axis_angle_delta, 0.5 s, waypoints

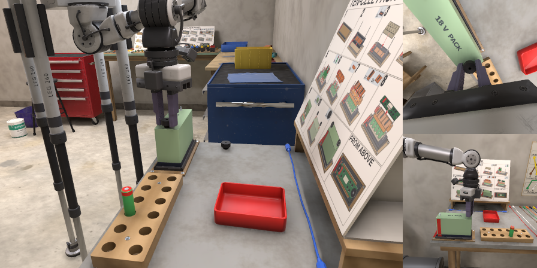R 762 -56 125, 0 0 -100, 93 38 0, 24. Camera 1273 -374 327, -72 59 -37, 64 77 -3

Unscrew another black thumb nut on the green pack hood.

position: 0.0 0.0 0.1; rotation: -0.03 -0.03 -1.00 1.0; gripper: 3.9
